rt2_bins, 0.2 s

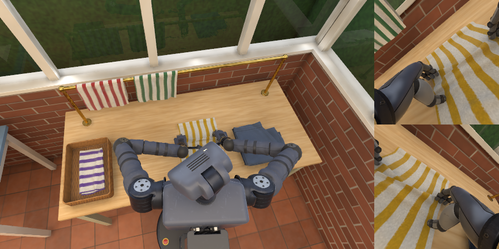R 485 -158 17, 6 8 -100, 99 10 7, 58, tips 15 12 125, 21 85 126, 4 83 126, -14 86 123, -30 85 111. L 459 51 18, 8 -6 -99, -99 -10 -8, 58, tips 15 -12 125, 21 -84 127, 4 -84 126, -13 -86 122, -29 -84 111. Base. Camera -102 91 1273, 49 -5 -87, -4 -100 3

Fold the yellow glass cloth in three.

0 128 128 127 128 131 128 45 128 124 127 129 127 128 128 128 128 128 129 128 129 130 127 128 128 128 128 131 127 39 128 133 126 128 128 128 128 127 128 128 127 128 128 126 127 128 128 128
